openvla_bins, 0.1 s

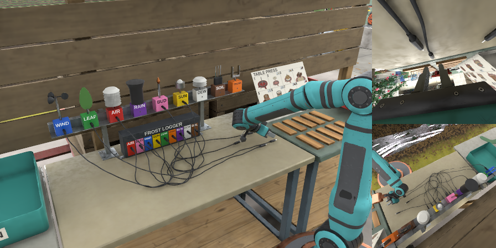R 423 51 1490, 75 32 58, -46 -37 81, 24. Camera 768, -4 -90 -44

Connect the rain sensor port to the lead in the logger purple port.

129 132 131 128 128 128 56
